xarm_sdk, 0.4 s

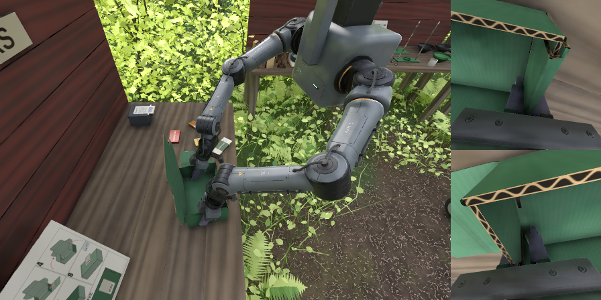R 590 58 19, 36 -1 -93, 3 100 1, 16. L 592 302 31, 34 0 -94, 2 100 0, 13. Base. Camera 626 721 855, -19 -67 -72, -97 25 2
right.set_servo_cartesian([590.4, 58.0, 19.3, 179.7, 21.2, 177.9])
right.set_gripper_position(149)
left.set_servo_cartesian([591.9, 301.9, 31.1, 179.8, 20.1, 179.0])
left.set_gripper_position(114)
base.move(0.0, 0.0, 0.0)

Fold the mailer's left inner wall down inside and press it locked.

right.set_servo_cartesian([590.0, 54.8, 38.6, 179.9, 17.6, 178.7])
right.set_gripper_position(150)
left.set_servo_cartesian([591.7, 301.8, 31.5, 180.1, 20.1, 179.3])
left.set_gripper_position(0)
base.move(0.1, 0.1, 0.0)
